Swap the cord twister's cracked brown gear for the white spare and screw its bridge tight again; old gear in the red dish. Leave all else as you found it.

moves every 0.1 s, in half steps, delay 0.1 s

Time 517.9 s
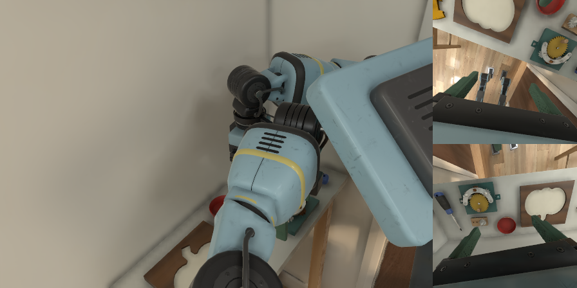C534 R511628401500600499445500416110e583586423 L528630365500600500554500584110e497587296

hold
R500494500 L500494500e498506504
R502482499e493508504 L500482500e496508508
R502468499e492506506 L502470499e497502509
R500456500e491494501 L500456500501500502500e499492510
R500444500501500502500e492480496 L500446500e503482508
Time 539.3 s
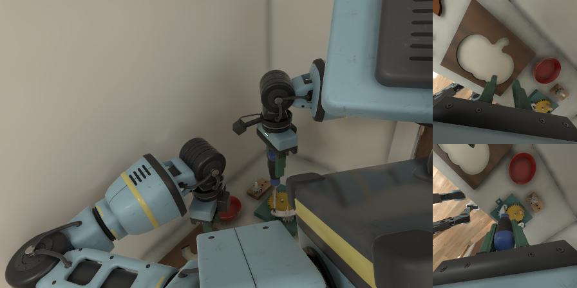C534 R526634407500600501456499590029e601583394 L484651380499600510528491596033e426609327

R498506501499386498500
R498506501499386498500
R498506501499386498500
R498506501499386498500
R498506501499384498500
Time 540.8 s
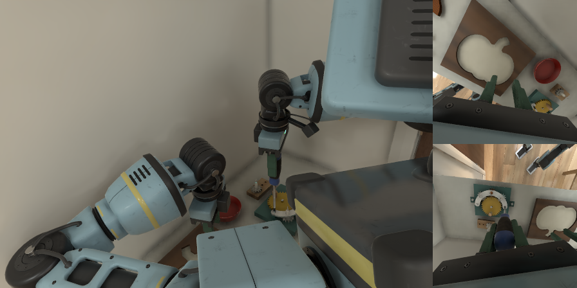C534 R525633407500600500464500407029e600586394 L484651380499600509528491596033e426609327

R500494500500592500500e503488498
R503498501500612500500
R503500501498616501500
R503500501501618502500
R502500499501618502500
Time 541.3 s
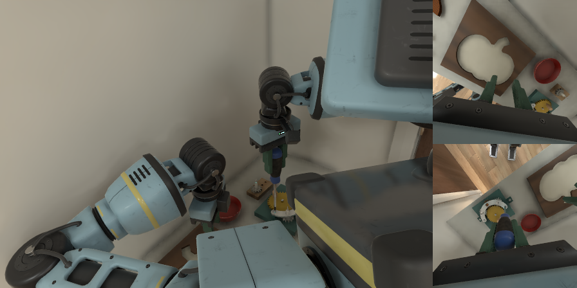C534 R526632407500600500408500461029e601583394 L484651380499600510528491596033e426609327

R501500497501616502500
R501500497498616501500
R501498497498618501500
R500498500501618502500
R499500498501616502500e502488499
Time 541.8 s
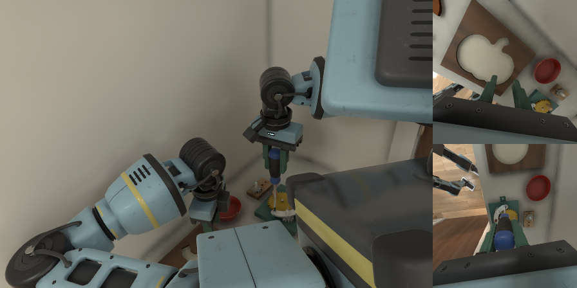C534 R526632407500600499424501564029e601582394 L484651380499600510528491596033e426609327

R501500497501616502500
R501500497500618500500
R499500498500618500500
R497500499501616502500
R497500499501616502500
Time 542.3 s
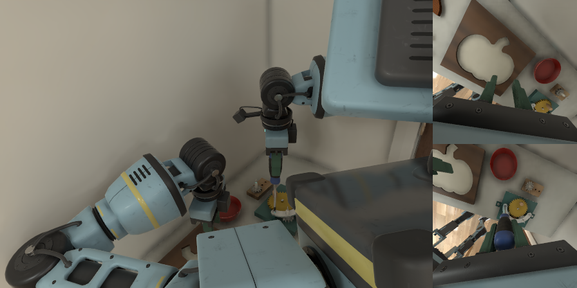C534 R526632406500600500523500597029e601580393 L484651380499600509528491596033e426609327

R497500499498618501500
R497500499498618501500
R498500501500618500500e499482496
R498498501501616502500
R498498501501616502500
